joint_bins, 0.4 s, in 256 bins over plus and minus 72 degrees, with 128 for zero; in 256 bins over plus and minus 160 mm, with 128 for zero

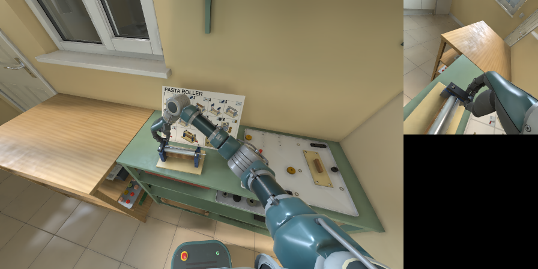R joints 55 3 -50 75 60 -81 -25, 555 153 116, -4 -5 -100, 21 98 -5, 13, tips 15 32 124, 23 60 125, 6 60 125, -10 43 56, -22 42 51. Torso joints 721. Base. Head -3 48. Camera 133 -5 620, 66 -4 -75, -6 -100 0

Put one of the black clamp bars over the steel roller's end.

123 130 133 130 133 133 124 0 128 128 128 128 128 128 128 128 128 128 128 128 128 128 128 128 128 128 128 128 128
